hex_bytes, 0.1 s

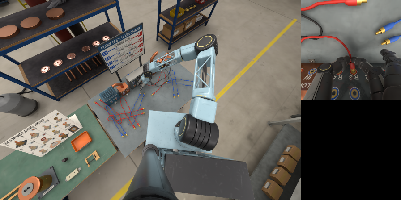R -53 996 624, -11 99 13, -79 -1 -61, 0, tips 0 -13 177, 30 95 176, 0 11 178, -30 95 176. Base. Head 5 68. Camera 1055, 0 92 38, 100 0 0

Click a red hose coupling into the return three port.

800800800800800800FFF800800800800800800800800800800800800800800800800800
